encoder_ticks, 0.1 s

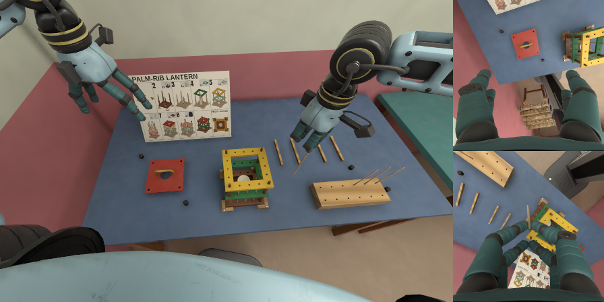R joints 117 42 -110 113 -73 81 106, 423 -138 353, 1 -1 -100, -77 64 -2, 2, tips 18 -7 131, 19 11 131, -19 7 131, -19 -7 131. L joints 103 76 -78 119 -75 110 -44, 382 311 434, 0 0 -100, 0 -100 0, 112, tips 19 66 131, 19 -66 131, -19 -66 131, -19 66 131. Torso joints 812. Base. Camera 123 13 719, 54 9 -84, 17 -98 0
3383,2529,792,3338,1217,2975,3255,2,18,-7,131,19,11,131,-19,7,131,-19,-7,131,3222,2908,1155,3396,1195,3294,1546,112,19,66,131,19,-66,131,-19,-66,131,-19,66,131,812,0,0,2048

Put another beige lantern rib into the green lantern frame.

3390,2420,841,3308,1267,2980,3335,0,18,-6,130,19,7,130,-19,7,131,-19,-7,131,3222,2909,1155,3396,1196,3293,1545,112,19,66,131,19,-66,131,-19,-66,131,-19,66,131,812,0,0,2048
